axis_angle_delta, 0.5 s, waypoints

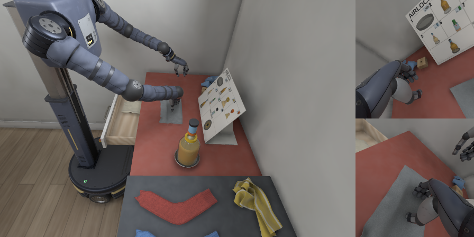R 515 96 782, 0 0 -100, -3 100 0, 49, tips 15 15 124, 21 79 126, 4 79 125, -13 79 121, -28 81 109. L 567 298 913, 14 2 -99, -98 -13 -14, 27, tips 15 -26 124, 21 -68 126, 4 -68 125, -12 -68 122, -27 -70 109. Base. Camera 492 -847 1572, 5 73 -69, 100 1 8

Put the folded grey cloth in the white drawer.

right position: 0.0 0.0 -0.8; rotation: 0.04 -0.15 -0.99 0.6; gripper: 4.9; thumb: 0.0 0.0 0.0; ring: 0.0 0.0 0.0; little: 0.0 0.0 0.0
left position: 0.0 0.0 0.0; gripper: 2.7; thumb: 0.0 0.0 0.0; little: 0.0 0.0 0.0
base: 0.1 0.0 0.0
